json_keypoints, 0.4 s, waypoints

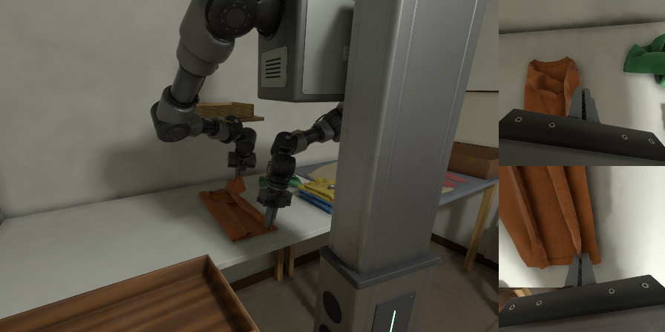R 263 74 784, 0 21 -98, 15 -97 -21, 3. L 548 90 874, 57 -3 -82, -17 -98 -8, 3. Base. Camera -457 418 1234, 90 -34 -29, -35 -94 0
{"right": {"points": [263.3, 49.3, 901.7, 261.3, 85.6, 786.7, 264.7, 63.2, 781.9]}, "left": {"points": [480.3, 93.3, 972.5, 546.4, 78.4, 872.8, 550.4, 100.8, 874.7]}, "base": [0.0, 0.0, 0.000]}

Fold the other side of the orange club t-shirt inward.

{"right": {"points": [263.4, 48.8, 901.6, 261.5, 83.8, 786.4, 264.4, 64.5, 782.2]}, "left": {"points": [484.3, 48.2, 960.8, 548.4, 25.5, 861.5, 555.2, 44.2, 863.6]}}
